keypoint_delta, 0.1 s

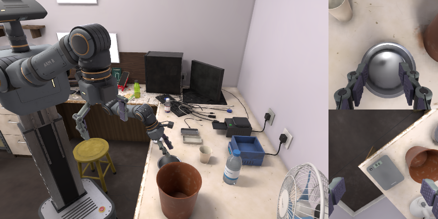R -157 309 427, 0 100 0, 69 0 73, 106. L 23 648 717, 49 86 -13, -26 0 -97, 48. Camera 786, 0 50 86, 100 0 0

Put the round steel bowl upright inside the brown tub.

R500500500499500501499500501 L501531490493505502493505502
